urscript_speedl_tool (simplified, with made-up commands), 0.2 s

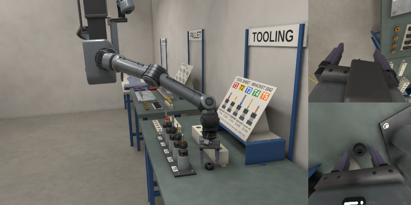R 237 583 1089, 0 100 0, -99 0 16, 61. L -357 338 2223, 0 100 0, 97 0 -25, 94. Base. Camera 1446, -1 25 97, 100 5 0

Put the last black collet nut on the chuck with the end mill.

right: speedl(in_tool([-0.004, -0.002, 0.061, 0.00, 0.00, 0.00]), a=5)
right: rq_move(91)
left: speedl(in_tool([0.000, 0.000, 0.000, 0.00, 0.00, 0.00]), a=5)
left: rq_move(0)
set_base([0.000, 0.000, 0.00])
